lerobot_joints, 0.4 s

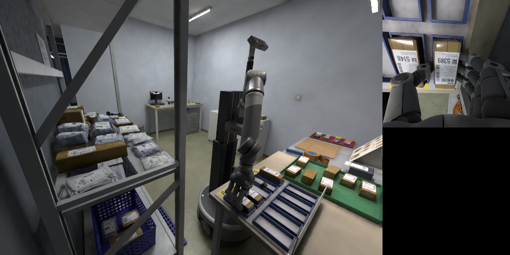R joints 53 49 -1 94 -9 42 23, 404 -477 889, 0 -1 -100, 2 -100 1, 50, tips 0 -38 176, 30 35 178, 0 35 178, -30 35 178. Torso joints 847. Base. Camera 698 -1014 1434, -76 57 -31, 59 81 3
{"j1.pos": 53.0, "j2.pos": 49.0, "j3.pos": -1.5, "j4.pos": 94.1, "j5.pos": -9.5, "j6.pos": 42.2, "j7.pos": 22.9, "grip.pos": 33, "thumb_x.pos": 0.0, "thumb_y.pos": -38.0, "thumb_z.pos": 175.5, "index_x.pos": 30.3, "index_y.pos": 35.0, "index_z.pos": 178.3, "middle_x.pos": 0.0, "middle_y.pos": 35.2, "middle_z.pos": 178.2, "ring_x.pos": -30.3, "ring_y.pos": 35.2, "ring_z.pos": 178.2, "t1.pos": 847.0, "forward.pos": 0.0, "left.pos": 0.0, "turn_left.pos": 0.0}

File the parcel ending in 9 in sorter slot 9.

{"j1.pos": 53.1, "j2.pos": 49.1, "j3.pos": -1.4, "j4.pos": 94.0, "j5.pos": -9.5, "j6.pos": 42.5, "j7.pos": 22.7, "grip.pos": 36, "thumb_x.pos": 0.0, "thumb_y.pos": -41.0, "thumb_z.pos": 175.7, "index_x.pos": 30.3, "index_y.pos": 38.0, "index_z.pos": 178.1, "middle_x.pos": 0.0, "middle_y.pos": 38.1, "middle_z.pos": 178.0, "ring_x.pos": -30.3, "ring_y.pos": 38.2, "ring_z.pos": 178.0, "t1.pos": 847.0, "forward.pos": 0.2, "left.pos": 0.0, "turn_left.pos": 0.0}
